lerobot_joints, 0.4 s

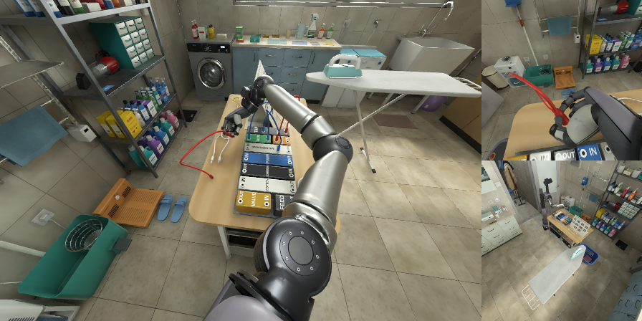R joints 98 94 96 80 -54 -88 12, 396 -407 1000, -26 69 -67, 93 1 -35, 2, tips 14 29 90, 16 49 92, 5 38 53, -9 36 47. Torso joints 702. Base. Head -54 48. Camera 97 -67 1373, 40 -54 -74, -81 -59 0
{"j1.pos": 97.7, "j2.pos": 93.7, "j3.pos": 95.9, "j4.pos": 80.1, "j5.pos": -54.0, "j6.pos": -88.5, "j7.pos": 11.7, "grip.pos": 2, "thumb_x.pos": 14.3, "thumb_y.pos": 28.8, "thumb_z.pos": 89.7, "index_x.pos": 16.1, "index_y.pos": 48.8, "index_z.pos": 91.8, "middle_x.pos": 5.4, "middle_y.pos": 37.9, "middle_z.pos": 53.3, "ring_x.pos": -8.6, "ring_y.pos": 36.2, "ring_z.pos": 47.2, "t1.pos": 702.2, "forward.pos": 0.0, "left.pos": 0.0, "turn_left.pos": 0.0, "pan.pos": -53.8, "tilt.pos": 47.9}

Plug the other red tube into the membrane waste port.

{"j1.pos": 101.9, "j2.pos": 106.4, "j3.pos": 100.8, "j4.pos": 98.7, "j5.pos": -48.9, "j6.pos": -83.6, "j7.pos": 39.3, "grip.pos": 0, "thumb_x.pos": 16.7, "thumb_y.pos": 45.1, "thumb_z.pos": 80.8, "index_x.pos": 18.5, "index_y.pos": 32.2, "index_z.pos": 80.7, "middle_x.pos": 5.4, "middle_y.pos": 37.9, "middle_z.pos": 53.2, "ring_x.pos": -8.5, "ring_y.pos": 35.8, "ring_z.pos": 47.6, "t1.pos": 702.2, "forward.pos": -0.1, "left.pos": -0.2, "turn_left.pos": 0.0, "pan.pos": -53.8, "tilt.pos": 47.9}
